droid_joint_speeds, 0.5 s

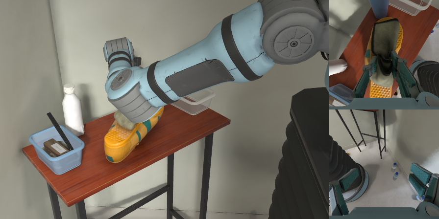R joints 26 31 36 81 -82 72, 420 -306 29, 26 73 -63, 93 -37 -4, 120. L joints 12 54 73 -118 71 -29, 421 512 112, 39 -7 -92, -23 -97 -3, 33. Torso joints 367. Camera -495 345 660, 86 7 -51, 9 -100 0

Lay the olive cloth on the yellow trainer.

[0.00, 0.00, -0.01, 0.00, 0.00, 0.00, 0.00, -0.20, 0.46, 0.46, 0.43, 0.11, 0.33, 0.23, 0.000]
